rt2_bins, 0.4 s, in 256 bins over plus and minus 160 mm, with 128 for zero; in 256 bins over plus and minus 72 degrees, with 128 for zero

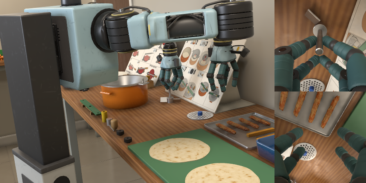R 455 -239 153, 0 0 -100, -99 -16 0, 53, tips 19 -35 131, 19 35 131, -19 35 131, -19 -36 131. L 552 120 73, 0 -1 -100, 99 -11 0, 5, tips 19 9 131, 19 -11 131, -19 -7 131, -19 5 131. Base. Camera -544 -1079 490, 58 77 -25, 78 -62 -8

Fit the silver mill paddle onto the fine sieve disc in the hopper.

0 128 128 128 128 128 128 133 128 128 128 128 128 128 128 128 128 128 128 128 128 128 142 128 128 127 254 128 128 128 128 129 127 128 128 128 128 128 128 128 128 128
